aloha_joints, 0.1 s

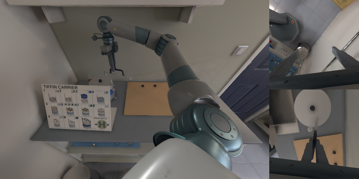R joints 103 50 -86 89 -81 105 14, 629 -358 1146, -1 0 -100, 46 -89 0, 11. L joints 61 127 -39 129 121 -99 12, 199 554 1193, 0 0 -100, 0 100 0, 128. Torso joints 727. Base. Head -45 41. Camera 113 -58 1460, 53 -53 -66, -70 -71 0
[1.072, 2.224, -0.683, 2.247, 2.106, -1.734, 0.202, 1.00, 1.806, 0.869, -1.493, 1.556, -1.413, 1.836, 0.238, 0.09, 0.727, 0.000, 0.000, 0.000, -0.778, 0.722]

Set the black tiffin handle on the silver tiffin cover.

[1.074, 2.225, -0.684, 2.246, 2.106, -1.734, 0.201, 1.00, 1.792, 0.700, -1.500, 1.351, -1.451, 1.817, 0.193, 0.06, 0.727, 0.000, 0.000, 0.000, -0.777, 0.722]
